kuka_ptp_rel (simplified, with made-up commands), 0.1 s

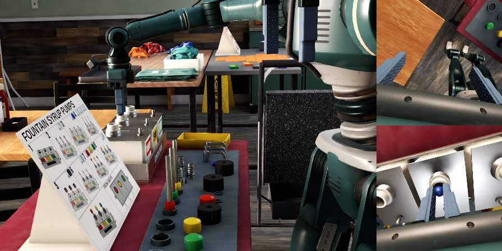R joints 78 75 -89 74 90 -78 19, 439 -550 163, 0 0 -100, -35 -94 0, 14. L joints -4 113 26 121 121 -95 38, 321 340 409, 0 0 -100, 0 -100 0, 110. Torso joints 483. Base. Camera 679 1116 499, -25 -94 -23, -96 26 -3

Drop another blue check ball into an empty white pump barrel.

R: PTP_REL {A1 -0.02, A2 -0.02, A3 0.00, A4 -0.07, A5 0.01, A6 0.02, A7 -0.05}
R: GRIP(25.3)
